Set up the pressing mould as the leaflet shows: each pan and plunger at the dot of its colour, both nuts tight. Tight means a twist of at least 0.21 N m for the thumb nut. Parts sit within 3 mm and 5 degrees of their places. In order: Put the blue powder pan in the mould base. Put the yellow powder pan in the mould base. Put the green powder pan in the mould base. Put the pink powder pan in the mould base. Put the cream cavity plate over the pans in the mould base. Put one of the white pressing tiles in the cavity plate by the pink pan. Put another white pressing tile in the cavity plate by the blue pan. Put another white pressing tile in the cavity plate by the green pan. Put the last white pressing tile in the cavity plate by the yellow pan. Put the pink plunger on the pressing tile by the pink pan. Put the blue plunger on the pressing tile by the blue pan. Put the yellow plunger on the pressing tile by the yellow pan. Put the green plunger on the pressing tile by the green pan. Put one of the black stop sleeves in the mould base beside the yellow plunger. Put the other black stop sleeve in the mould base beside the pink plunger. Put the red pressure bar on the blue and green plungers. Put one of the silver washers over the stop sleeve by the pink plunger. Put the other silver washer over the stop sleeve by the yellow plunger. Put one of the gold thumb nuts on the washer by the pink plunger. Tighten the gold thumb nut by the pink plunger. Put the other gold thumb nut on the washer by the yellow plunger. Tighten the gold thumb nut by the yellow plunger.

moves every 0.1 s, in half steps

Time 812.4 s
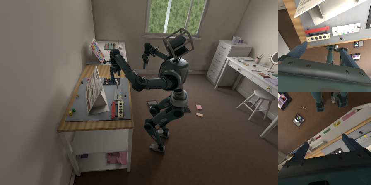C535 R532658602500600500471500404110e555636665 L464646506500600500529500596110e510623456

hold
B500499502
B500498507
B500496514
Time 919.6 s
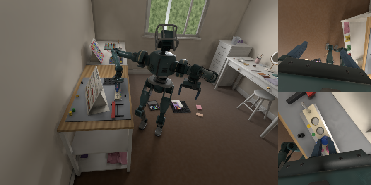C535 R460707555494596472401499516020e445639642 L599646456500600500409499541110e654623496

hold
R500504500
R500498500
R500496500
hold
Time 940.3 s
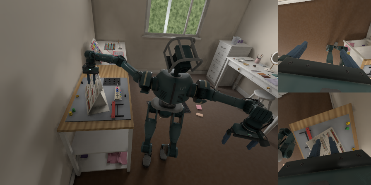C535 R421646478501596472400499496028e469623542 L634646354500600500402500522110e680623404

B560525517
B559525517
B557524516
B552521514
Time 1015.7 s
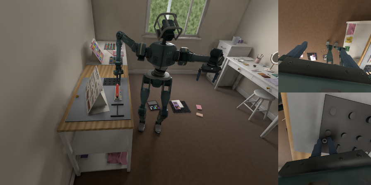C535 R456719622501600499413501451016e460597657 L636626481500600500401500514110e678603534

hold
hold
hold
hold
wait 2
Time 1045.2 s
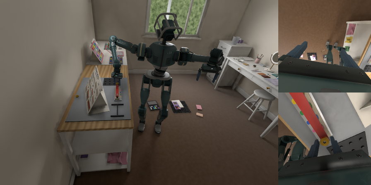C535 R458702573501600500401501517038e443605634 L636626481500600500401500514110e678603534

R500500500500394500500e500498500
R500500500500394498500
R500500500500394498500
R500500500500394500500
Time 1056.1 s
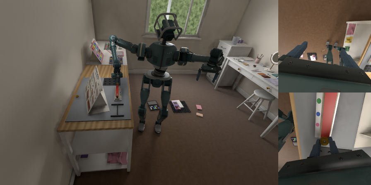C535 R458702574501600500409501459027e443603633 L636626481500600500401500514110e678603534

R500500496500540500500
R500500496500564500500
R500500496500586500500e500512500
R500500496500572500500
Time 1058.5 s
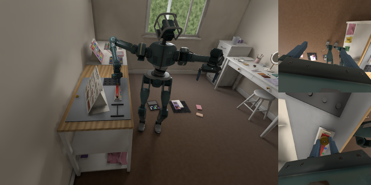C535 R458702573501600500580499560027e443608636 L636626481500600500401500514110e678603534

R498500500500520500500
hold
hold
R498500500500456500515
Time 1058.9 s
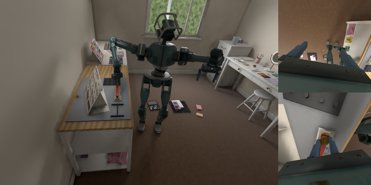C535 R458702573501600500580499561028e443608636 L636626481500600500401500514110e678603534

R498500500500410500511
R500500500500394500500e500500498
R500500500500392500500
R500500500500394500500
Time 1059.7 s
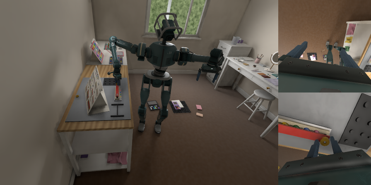C535 R458702573500600500436500577038e443606634 L636626481500600500401500514110e678603534

R500500500500396498500
R500500500500394498500
R500500500500394500500
R500500500500396500500e500500500
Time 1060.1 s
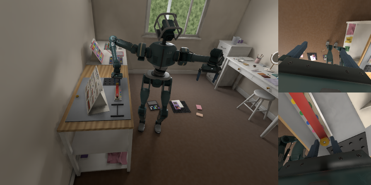C535 R458702573501600500400501507038e442605633 L636626481500600500401500514110e678603534

R500500500500394500500
R500500500500394500500
R500500500500394498500
R500500500500394498500
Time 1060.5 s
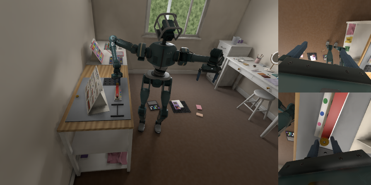C535 R458702573501600500427501432038e442604633 L636626481500600500401500514110e678603534

R500500500500396500500
R500500500500394500500e500502498
R500500500500392500500
R500500500500394500500
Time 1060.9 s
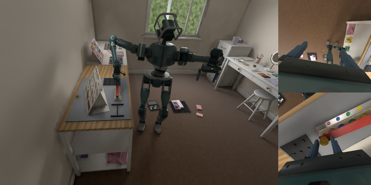C535 R458702573500600500499500400038e442603632 L636626481500600500401500514110e678603534

R500500500500394498500
R500500500500394498500
R500500500500394500500e500500500
R500500500500394500500
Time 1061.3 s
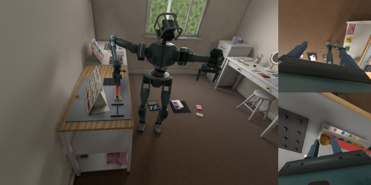C535 R458702573501600500572499430038e442602631 L636626481500600500401500514110e678603534

R500500500500394500500
R500500500500396500500
R500500500500410500462
R500500500500482500500
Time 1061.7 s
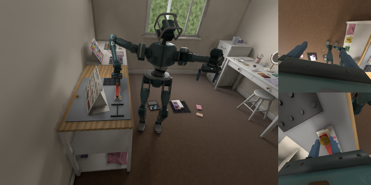C535 R458702573501600500600499490029e442601630 L636626481500600500401500514110e678603534

R500500500500564500500e499506508
R500500500500600500500
R500500500500606500500
R500500500500606500500
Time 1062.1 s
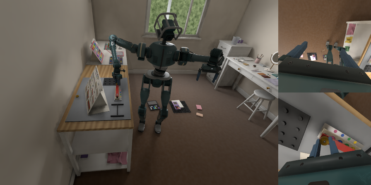C535 R458702573501600500567499426027e442602631 L636626481500600500401500514110e678603534

R500500500500606500500
R500500500500608500500
R502500500500606500500e501508506
R502500498500606500500
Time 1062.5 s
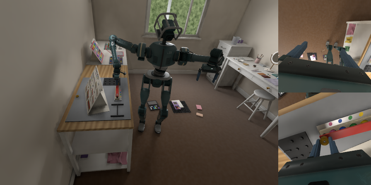C535 R458702573501600500492500400027e443602632 L636626481500600500401500514110e678603534

R502500498502608500500
R502500498502606500500
R502500498500606500500
R502500498500606500500e500512504
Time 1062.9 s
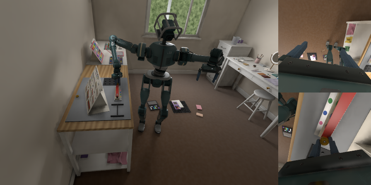C535 R458703574501600500422501438027e443603633 L636626481500600500401500514110e678603534

R502500496500600500500
R500500496500574500500
R500500496500550500500
R500500496500538500500
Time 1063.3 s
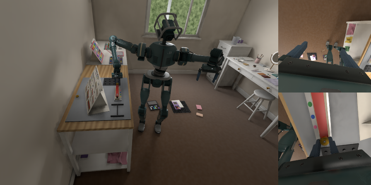C535 R458703574501600500401501485027e443604634 L636626481500600500401500514110e678603534

R500500496500534500500
R500500496500534500500
R500500496500540500500
R500500496500564500500
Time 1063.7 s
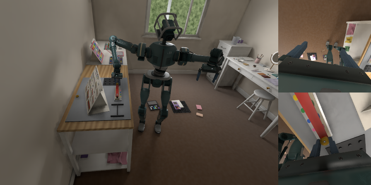C535 R458703574501600500401501516027e443604634 L636626481500600500401500514110e678603534

R500500496500592500500
R500500496500604502500e498510504
R498500496502606502500
R498500496500604500500
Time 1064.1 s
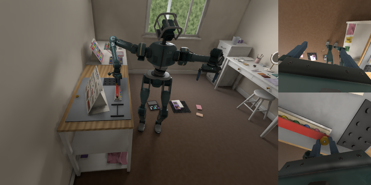C535 R458703574501600500442501581027e443606634 L636626481500600500401500514110e678603534

R498500496500606502500
R498500496500606502500
R498500496500608502500e500512502
R498500498500608502500
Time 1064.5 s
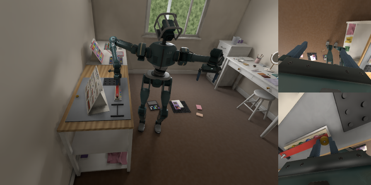C535 R458703573501600500519500598027e443607635 L636626481500600500401500514110e678603534

R498502498500604502500
R498502498502606502500
R498502498502600500500
R498502500500560500500
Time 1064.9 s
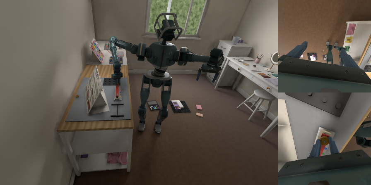C535 R458703573501600500577499564027e443608635 L636626481500600500401500514110e678603534

R498500500500520500500
hold
hold
R498500500500454500515
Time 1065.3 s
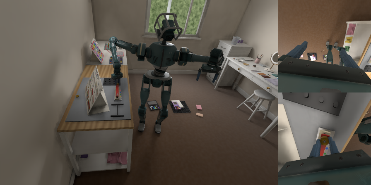C535 R458703573501600500580499560027e443608635 L636626481500600500401500514110e678603534

R498500500500410500511e500502500
R498500500500396500500
R500500500500392500500
R502502500500394500500
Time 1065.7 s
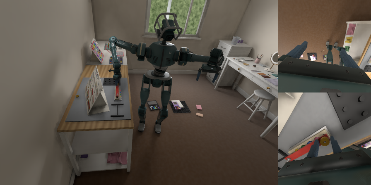C535 R458703573500600500512500599038e443607635 L636626481500600500401500514110e678603534

R502500498500394500500
R500500500500394500500e500498500
R500500500500394498500
R500500500500394500500
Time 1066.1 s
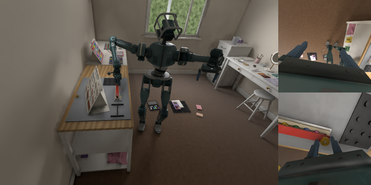C535 R458703573501600500437501578038e442606634 L636626481500600500401500514110e678603534

R500500500500394500500
R500500500500394500500
R498500500500394500500e500500500
R500500502500394500500
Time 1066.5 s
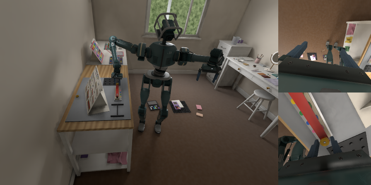C535 R458703573500600500400500507038e442605633 L636626481500600500401500514110e678603534

R500500500500394498500
R500500500500394498500
R500500500500394500500
R500500500500394500500e500500500
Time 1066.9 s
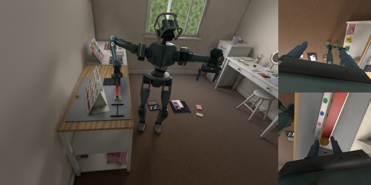C535 R458703573501600500426501432038e442604632 L636626481500600500401500514110e678603534

R500500500500394500500
R500500500500394500500
R500498500500394500500
R500500500500394498500
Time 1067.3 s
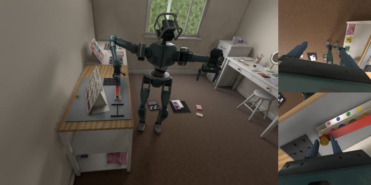C535 R458703573500600500498500400038e442603632 L636626481500600500401500514110e678603534

R500500500500394498500e500500498
R500500500500392500500
R500500500500394500500
R500500500500394500500
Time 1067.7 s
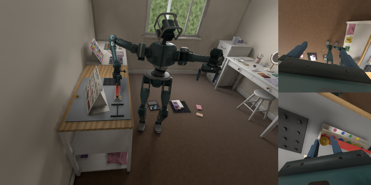C535 R458703573501600500572500430038e442602631 L636626481500600500401500514110e678603534

R500500500500394500500
R500500500500394500500e500500500
R500500500500408500462
R500500500500484500500
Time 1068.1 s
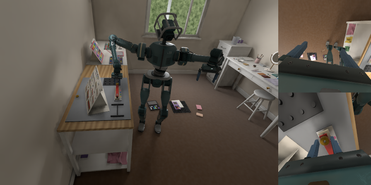C535 R458703573501600500600499491034e442601631 L636626481500600500401500514110e678603534

R500500500500566500500
R500500500500602500500
R500500500500608500500
R500500500500610500500
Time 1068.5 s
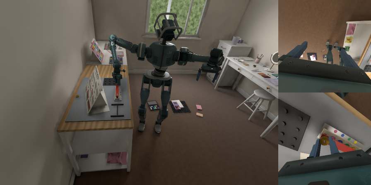C535 R458703573501600500567500425028e442602631 L636626481500600500401500514110e678603534

R500500500500608500500e501510506
R500500500500608500500
R500500498500608500500
R502500498500608500500
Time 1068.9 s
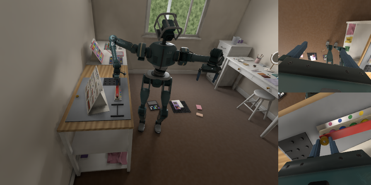C535 R458703573501600500489500401028e442603632 L636626481500600500401500514110e678603534

R502500498500608500500
R500500498500608500500
R500500498500608500500e501510506
R500500498500608500500
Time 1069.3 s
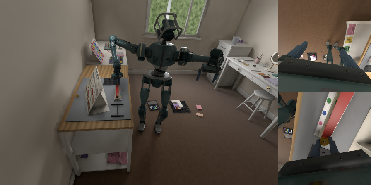C535 R458703574501600500420501440027e442604633 L636626481500600500401500514110e678603534

R500500498500608500500
R500500498500608500500
R500500498500608502500
R500500498500608502500
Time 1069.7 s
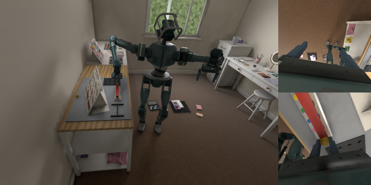C535 R458703574501600500402501519027e443604633 L636626481500600500401500514110e678603534

R500502496500608500500e498512504
R500502498500608500500
R500502498500608502500
R500502498502608502500
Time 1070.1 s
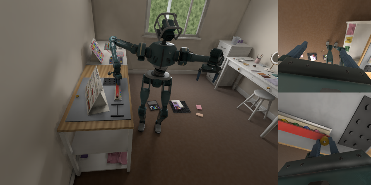C535 R458703573501600500439501579027e443606634 L636626481500600500401500514110e678603534

R498502498502600500500
R498502498500562500500
R498500498500522500500
hold
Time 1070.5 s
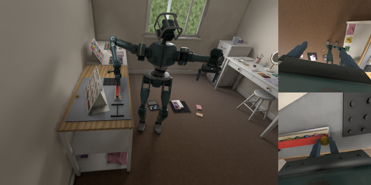C535 R458703573501600500483500599027e443606634 L636626481500600500401500514110e678603534

hold
R498500498500524500500
R498500498500548500500e500506504
R498500498500558502500
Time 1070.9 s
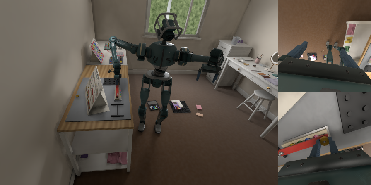C535 R458703573501600500502500600027e443607635 L636626481500600500401500514110e678603534

R498500498502558502500
R498500498500558500500
R498500498500560500500
R498500498500560500500
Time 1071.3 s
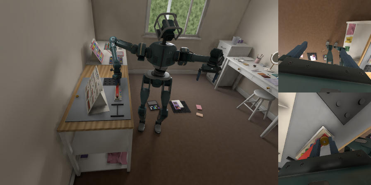C535 R458703573501600500545500589027e443607635 L636626481500600500401500514110e678603534

R498500498500560500500
R498500498500558500500e500508504
R500500498500554500500
R500500498500534500500
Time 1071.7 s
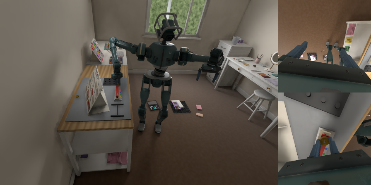C535 R458703573501600500581499559027e443608636 L636626481500600500401500514110e678603534

hold
R500500500500502500500
hold
hold
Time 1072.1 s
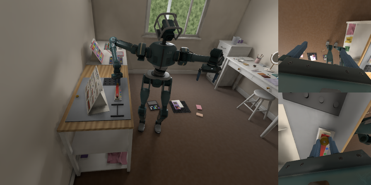C535 R458703573501600500582499557027e443608636 L636626481500600500401500514110e678603534

R500500498500456500515
R500500498500412500511
R498500500500398500500
R500500502500398500500e500498500
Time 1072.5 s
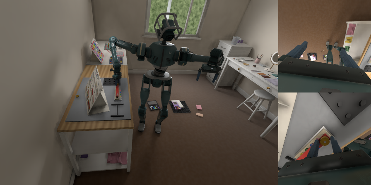C535 R458703573501600500543499590038e442607635 L636626481500600500401500514110e678603534

R500500500500398500500
R500500500500398500500
R500500500500398500500
R500500500500398500500
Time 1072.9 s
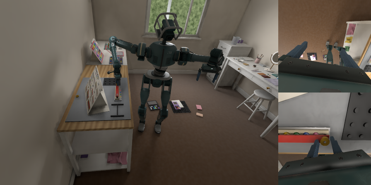C535 R458703573501600500457500590038e442606634 L636626481500600500401500514110e678603534

R500500500500398500500e500498502
R500500500500398498500
R500500500500398498500
R498500500500406500500
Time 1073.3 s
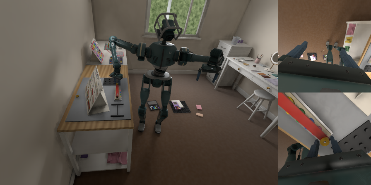C535 R458703573501600500406501534038e442605633 L636626481500600500401500514110e678603534

R500500500500442500500
R500500500500480500500
hold
R500500500500500500462
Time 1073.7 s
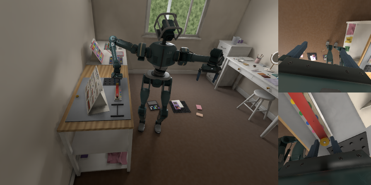C535 R458703573501600500402501518038e442605633 L636626481500600500401500514110e678603534

hold
hold
hold
hold
hold
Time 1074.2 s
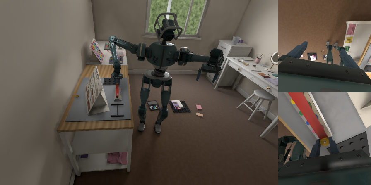C535 R458703573501600500402501518028e442605633 L636626481500600500401500514110e678603534

R500500500500524500500
R500500500500548500500
R500500500500556500500e501508506
R500500500500556500500
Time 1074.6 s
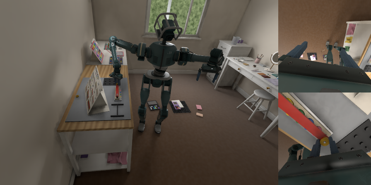C535 R458703573501600500413501550028e442606634 L636626481500600500401500514110e678603534

R500500500500556502500
R500500500500556502500
R500500500500556500500
R500500500500554500500
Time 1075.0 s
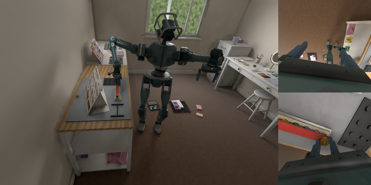C535 R458703573501600500442500581028e442606634 L636626481500600500401500514110e678603534

R500500500500556500500
R502500500500554500500
R502500500500540500500
R500500500500492500500
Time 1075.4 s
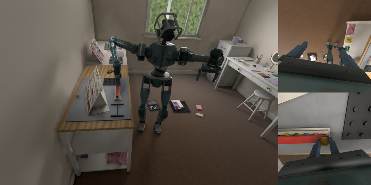C535 R458703573501600500469500595028e442606634 L636626481500600500401500514110e678603534

hold
hold
hold
hold
R500500500500528500500
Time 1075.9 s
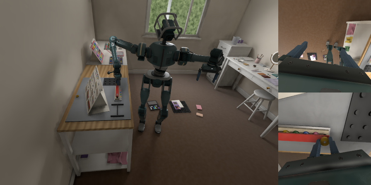C535 R458703573501600500464500593027e442606634 L636626481500600500401500514110e678603534

R500500500500552500500
R500500500500538500500
R500500500500514500500
R500500500500506500500
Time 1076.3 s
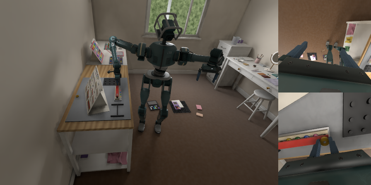C535 R458703573501600500483500599027e442606634 L636626481500600500401500514110e678603534

hold
hold
R500500500500504500515
R500500500500504500511
hold
